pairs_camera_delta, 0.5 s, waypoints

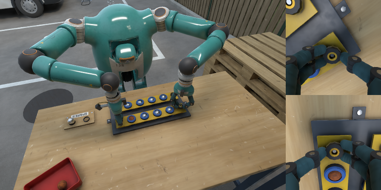R -110 119 730, 5 72 70, -28 -66 70, 20, tips 0 -19 145, 12 18 146, -12 18 146. L 191 53 772, 5 72 70, 91 25 -32, 20, tips 0 19 145, 12 -19 147, -12 -18 146. Base. Camera 1493, -5 -71 -70

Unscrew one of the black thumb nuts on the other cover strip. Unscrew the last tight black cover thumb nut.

R: position x=+1 y=-3 z=+1 rotation rx=-2.7 ry=-39.7 rz=-38.8 grip=+3 thumb thumb_x=+0 thumb_y=-2 thumb_z=+0 index index_x=+0 index_y=+2 index_z=+0 middle middle_x=+0 middle_y=+3 middle_z=+0 | L: position x=+1 y=-3 z=+2 rotation rx=-3.1 ry=-39.7 rz=-38.8 grip=+3 thumb thumb_x=+0 thumb_y=+3 thumb_z=+0 index index_x=+0 index_y=-2 index_z=+0 middle middle_x=+0 middle_y=-2 middle_z=+0 | base forward=+0 left=+0 turn_left=+0.0
